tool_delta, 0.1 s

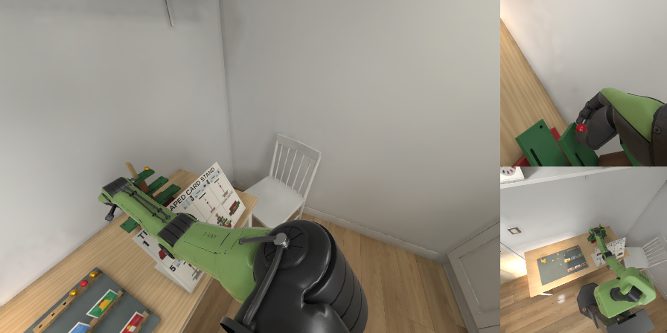R -541 564 448, -8 93 37, -97 -16 19, 13, tips 15 32 124, 24 60 126, 6 60 125, -10 43 56. Base. Head -60 39. Camera 736, 0 63 78, 100 0 0

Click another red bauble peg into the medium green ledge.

R501500502500500500487t502513496i498492497m500494498r500500500 E500500
